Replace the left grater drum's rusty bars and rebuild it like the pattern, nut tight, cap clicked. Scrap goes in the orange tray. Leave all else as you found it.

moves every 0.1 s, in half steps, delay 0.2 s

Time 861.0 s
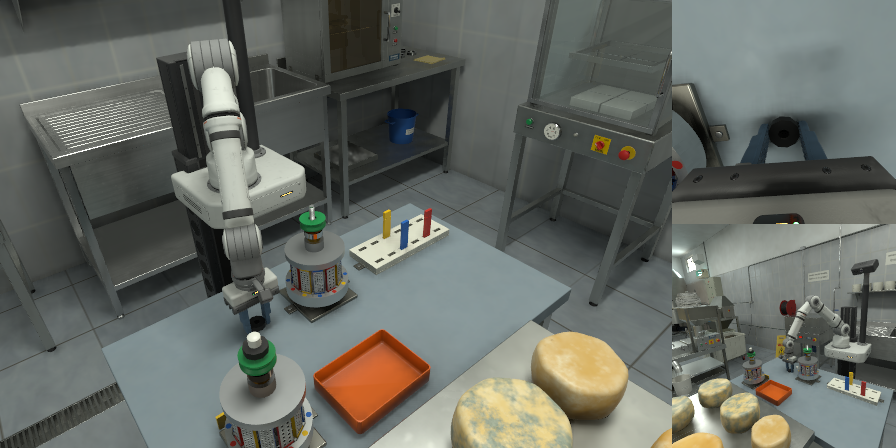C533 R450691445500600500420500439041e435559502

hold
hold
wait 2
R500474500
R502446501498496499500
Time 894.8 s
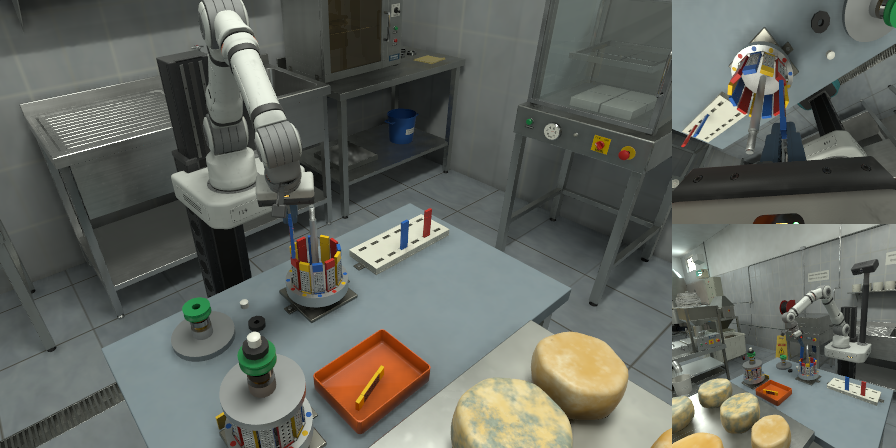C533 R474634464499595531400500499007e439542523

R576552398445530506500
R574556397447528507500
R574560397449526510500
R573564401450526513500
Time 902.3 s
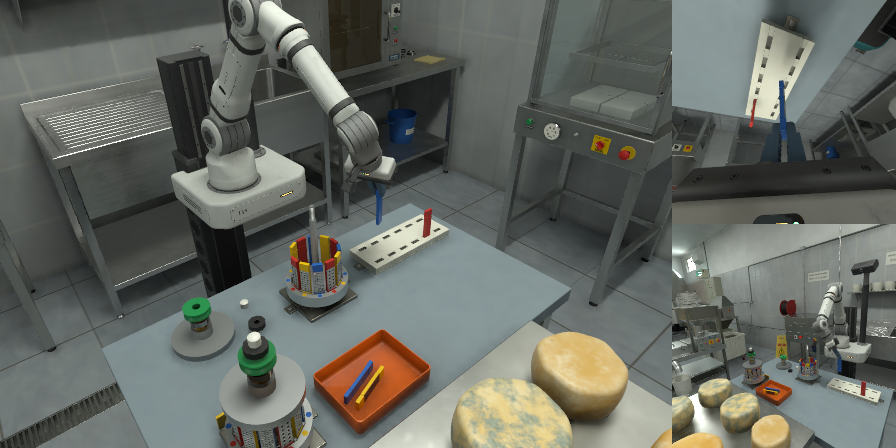C533 R518639508519587546407501537007e451538538

R393462441502452501500
R396468434501456503500
R402472426500462500500
R409478420500476500500
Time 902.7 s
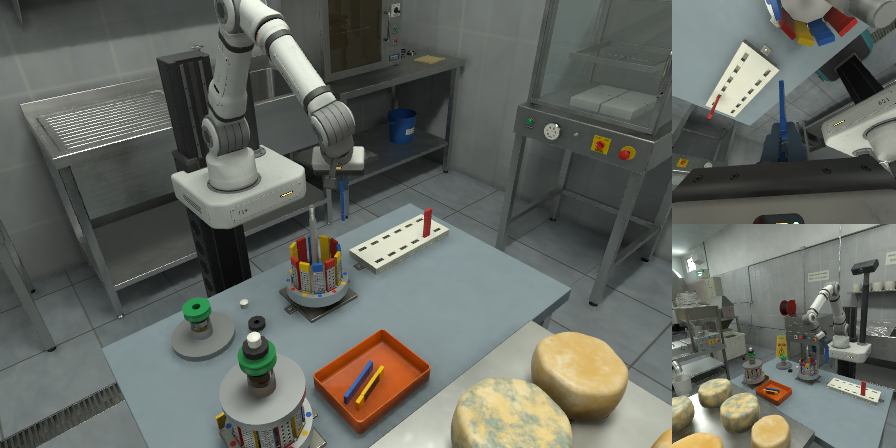C533 R494630497501587550400501501007e444537534

R416484414
R428494415
R445506427
R466520450
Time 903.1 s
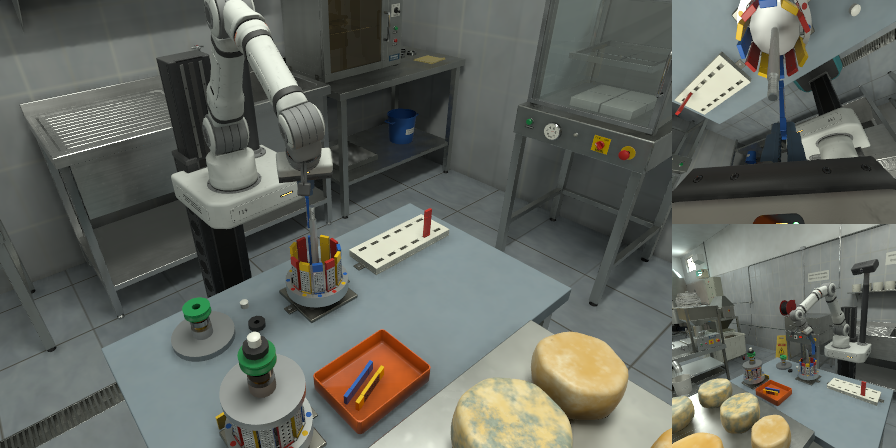C533 R477626482494587550401501487007e440539529

R484534473
R493554490
R499572497
R500584500
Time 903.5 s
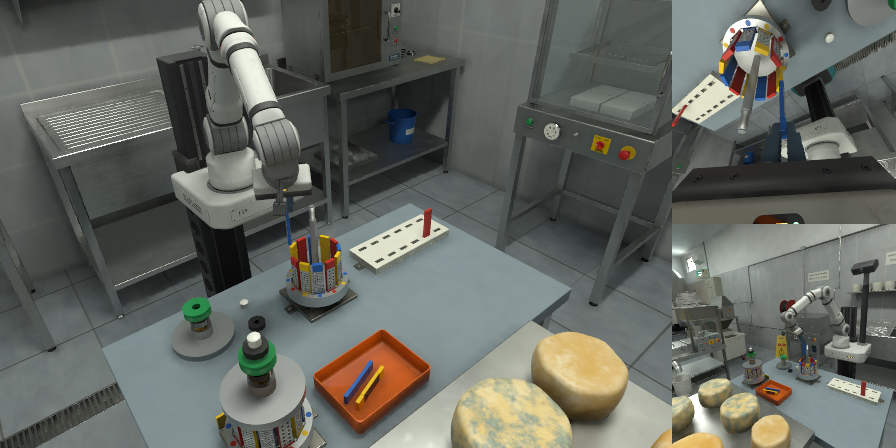C533 R469629471494586550401500487007e439543521

R500582500
R499570502
R500552500
R500528500
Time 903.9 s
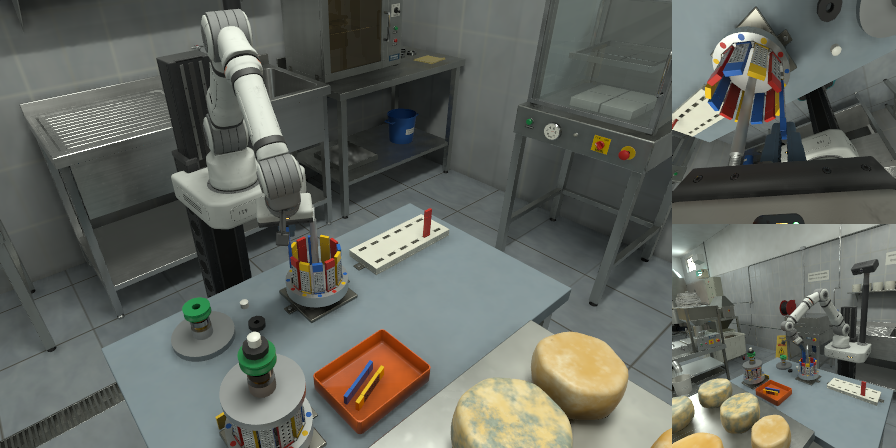C533 R469648470494586550401500487007e442549514

hold
hold
hold
R500500500
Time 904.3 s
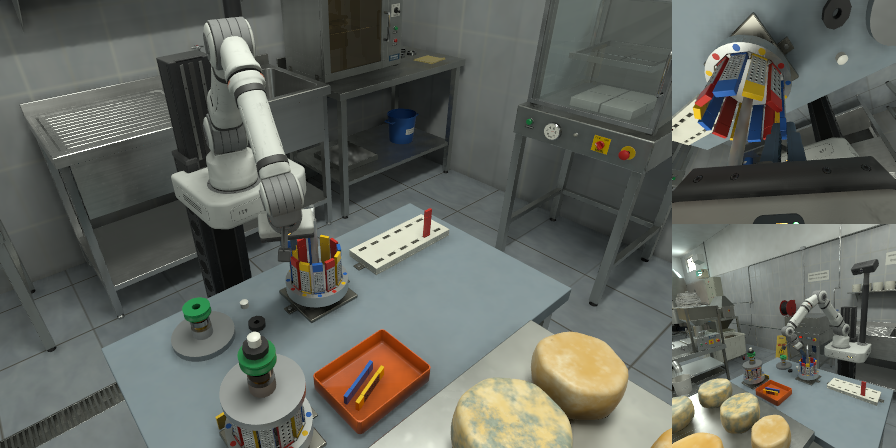C533 R469653470494587550401500487007e442551512

R500502500
R501506503
R501508503
R500510500
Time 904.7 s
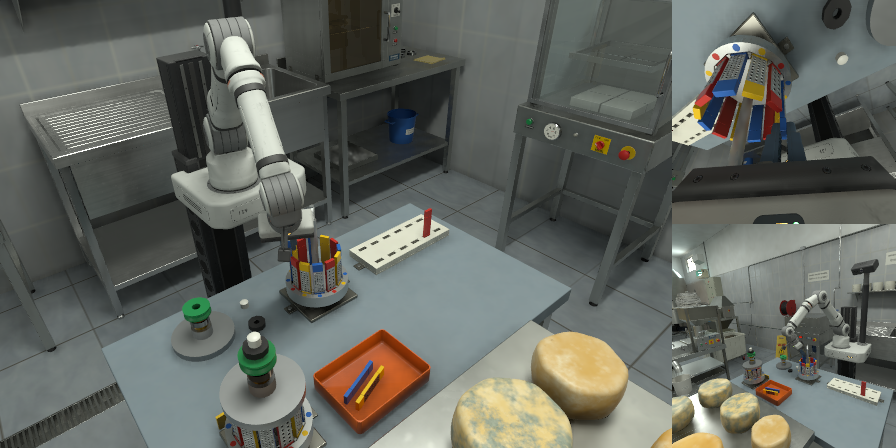C533 R469654471494587550401500487007e442551512

R498510499
R500510500
R500510500
R500512500
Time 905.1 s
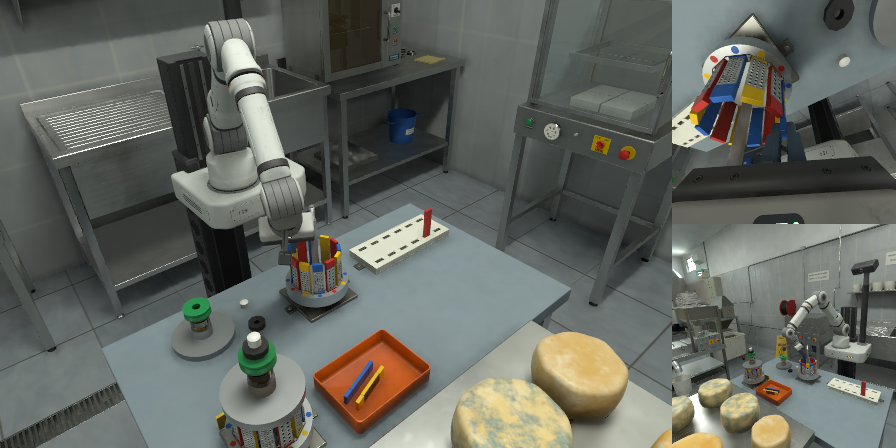C533 R469656471494587550401500487007e443552511

R500512500
R500512500
R500510500
R500508500
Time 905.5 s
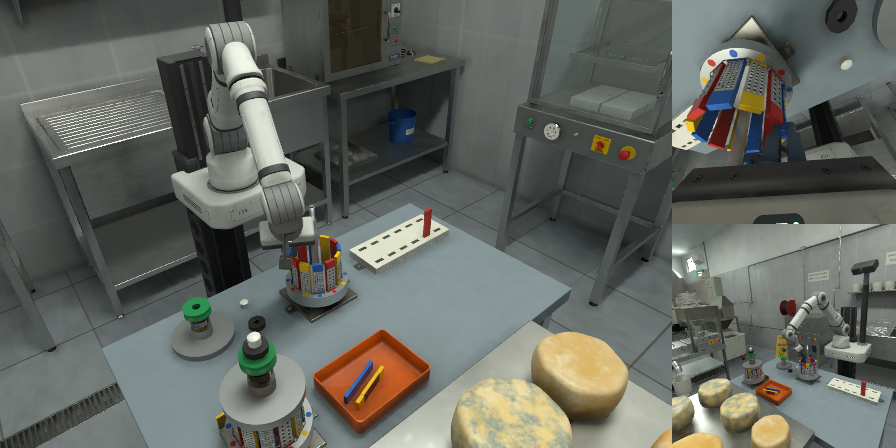C533 R469659471494587550401500487007e443553510

hold
hold
R500500500
hold
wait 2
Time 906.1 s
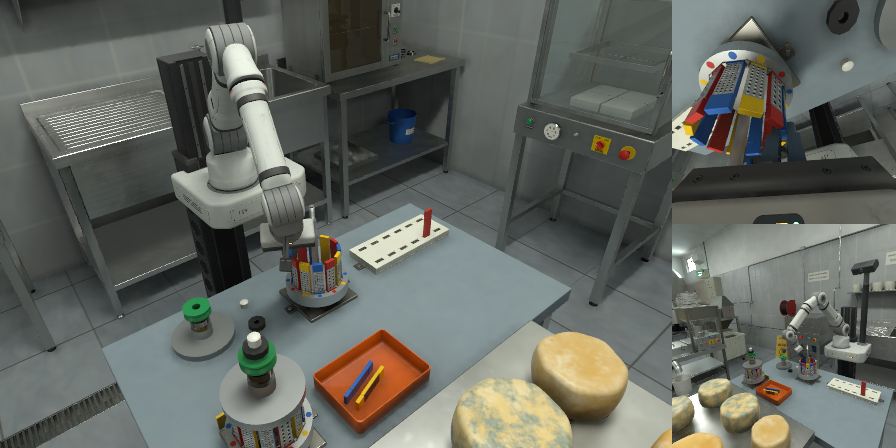C533 R469660471494587550401500487007e443553510

R500500500500500500513
hold
hold
hold
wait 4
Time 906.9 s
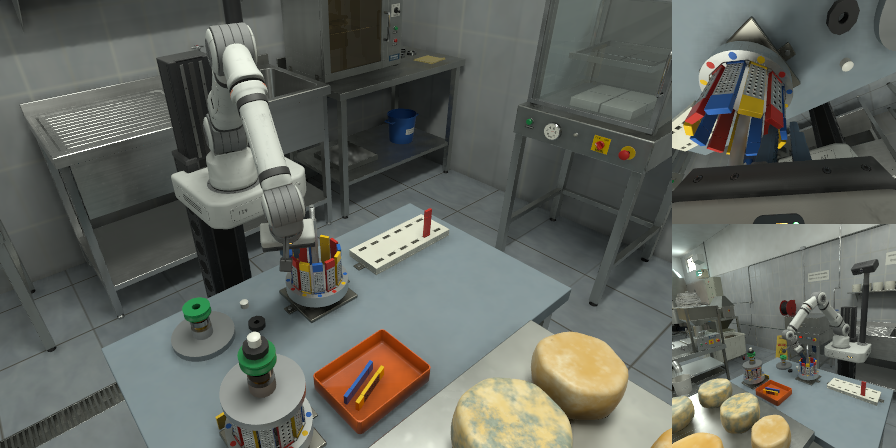C533 R469660470494587550401500487020e443553510

hold
hold
hold
hold
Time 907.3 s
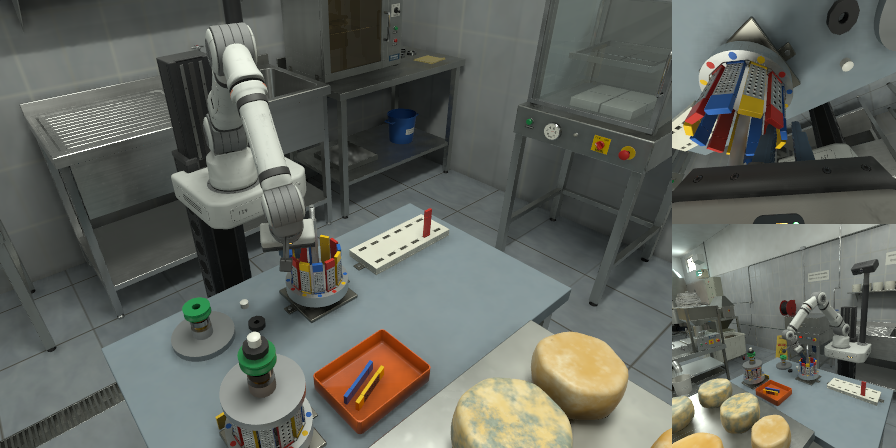C533 R469660470494587550401500487020e443553510

hold
R500476500
R499454502500504500500
R503452508500522500500
R508466517500544500504
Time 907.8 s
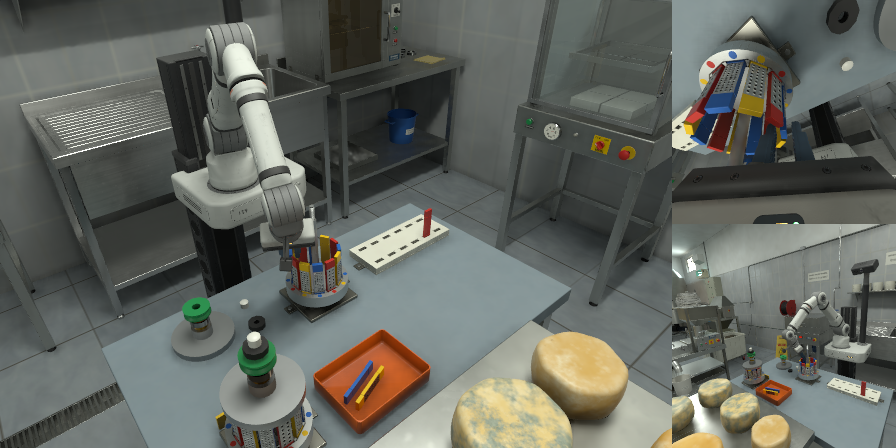C533 R469656470494587550401500487020e442551512

R515476526500560500500
R517478536500570500500
R518482539500574500500
R517486536500572500500
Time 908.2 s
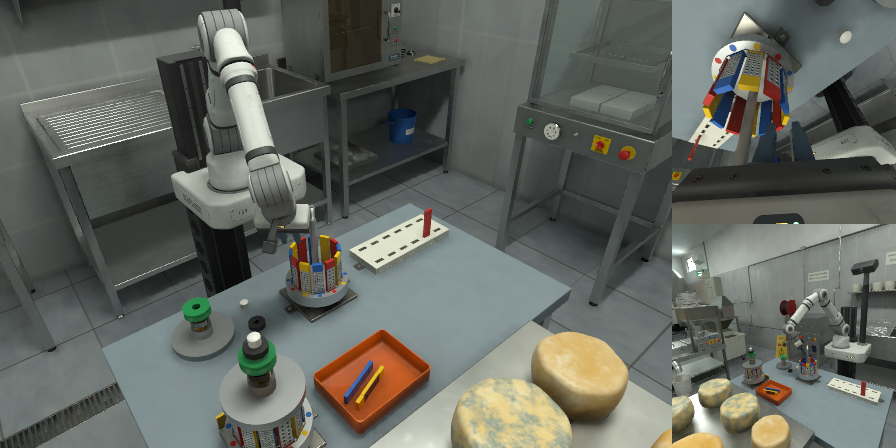C533 R471649475511587549402500522024e437544519

R517492532502570501500
R513500525502566501500
R507516514500546500500
R502528505500522500500
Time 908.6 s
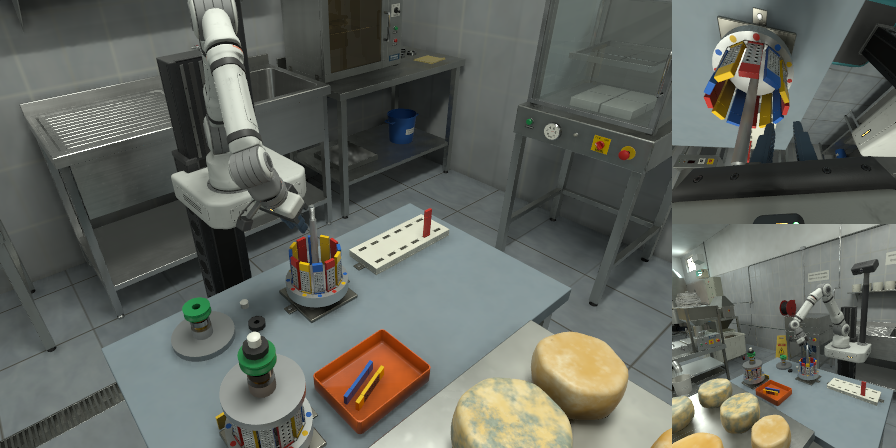C533 R475647482534587537427500568024e431536529

R503522499
hold
R499498502498500499500
hold
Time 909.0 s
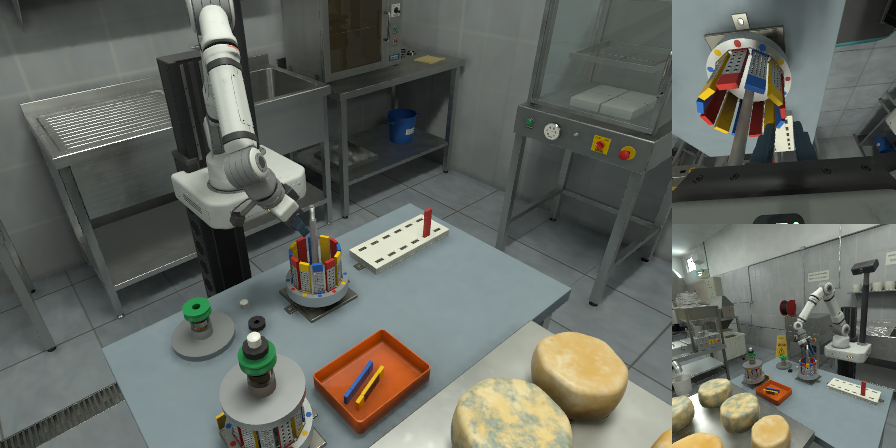C533 R476651483540586531439500579024e431536529

hold
R501516498
R498532499
R498538499
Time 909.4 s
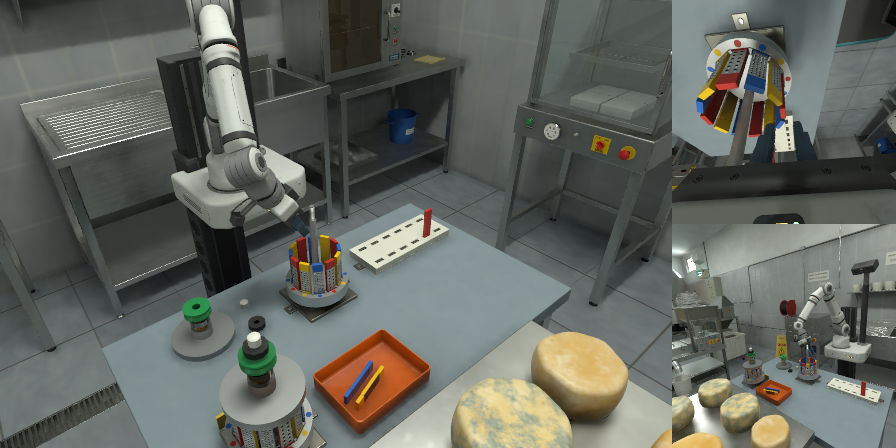C533 R476651483540587530439500579024e431536530

R497534501
R499522502
hold
hold
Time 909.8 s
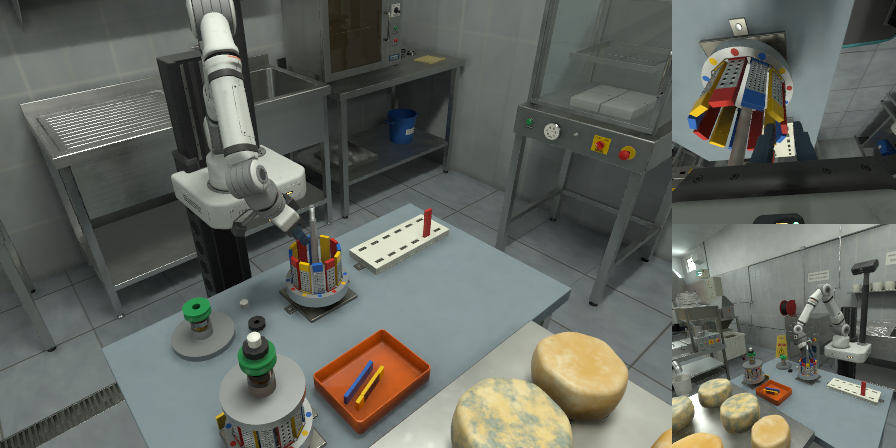C533 R475659483540587530439500579024e432539525

R500498500500500500476
hold
hold
hold
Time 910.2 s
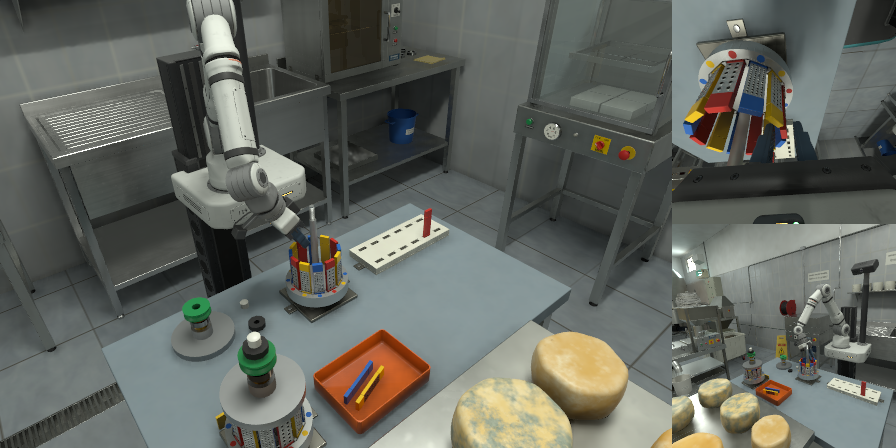C533 R475659483540587530439500579015e432539525

hold
hold
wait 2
R500480500
R500458500
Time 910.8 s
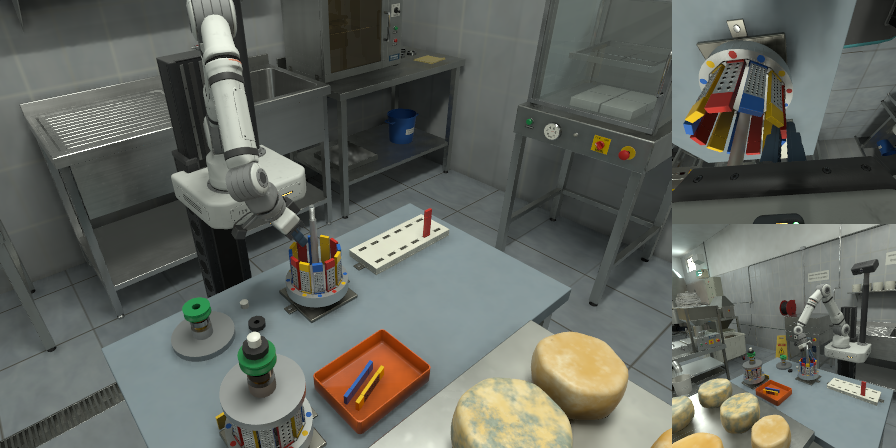C533 R475659483540587530439500579007e432539525

R499432502
R500414500
R499396497498498504500
R498388495495498506500
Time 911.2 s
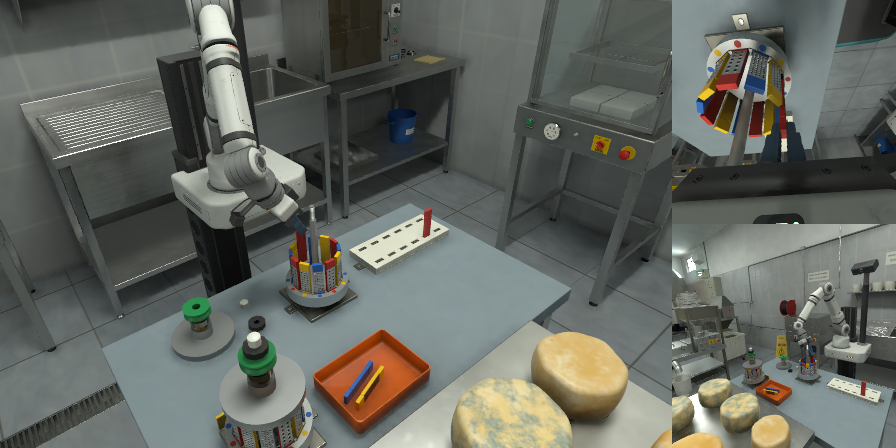C533 R475646483540587530439501579007e430534533

R498396484486496518500
R501416468477494531500
R506442443468492543500
R513466422461490548500
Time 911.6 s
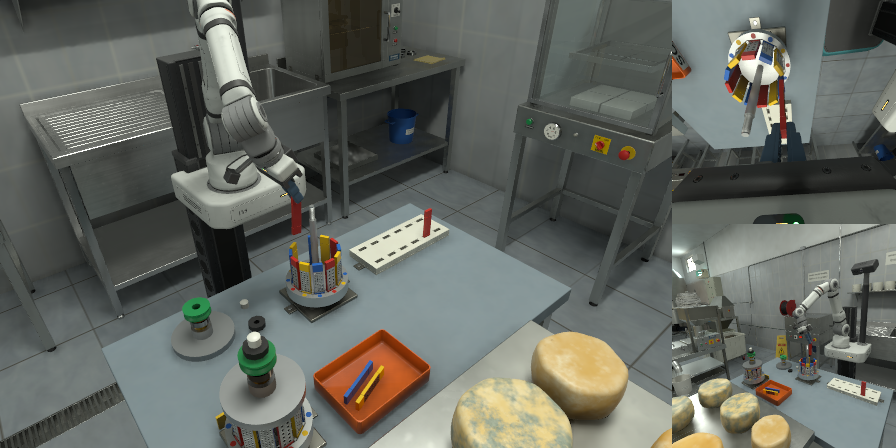C533 R475624480527594522437500577007e428529545

R521494404456490550500
R531516391450490552500
R542534387451488550500
R550544393454488545500
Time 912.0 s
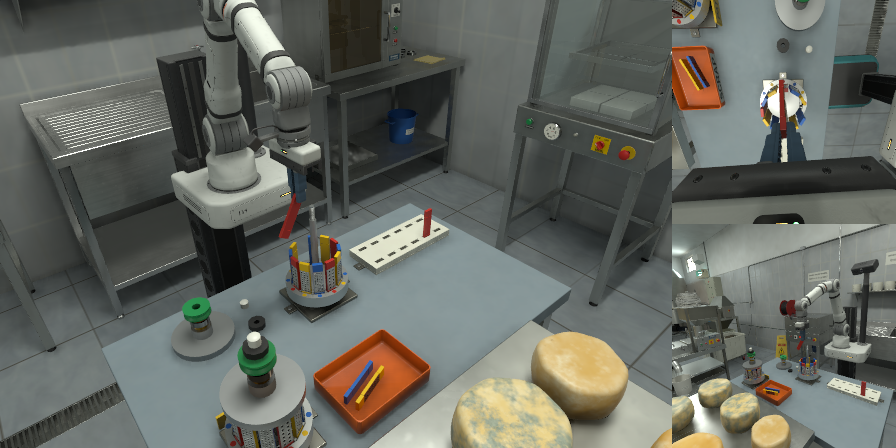C533 R479621460490599492432499573007e438533540

R554552399458488540500
R558558405460488535500
R562564414467488529500
R566566420474490524500
